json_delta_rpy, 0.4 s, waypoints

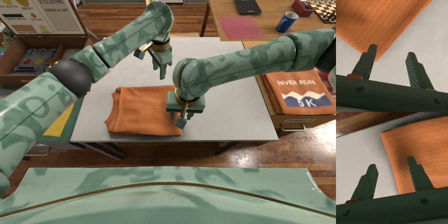R 345 -45 896, 0 5 -100, 2 100 5, 49. L 543 39 910, 0 7 -100, 87 50 3, 49. Base. Head 0 63. Camera 133 0 1343, 45 0 -89, 0 -100 0

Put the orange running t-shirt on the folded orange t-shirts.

{"right": {"position": {"x": -5.1, "y": 3.0, "z": -10.9}, "rotation": {"roll": 1.2, "pitch": 0.1, "yaw": 0.0}}, "left": {"position": {"x": 0.0, "y": -10.5, "z": -4.9}, "rotation": {"roll": 0.7, "pitch": 1.6, "yaw": -28.6}}}
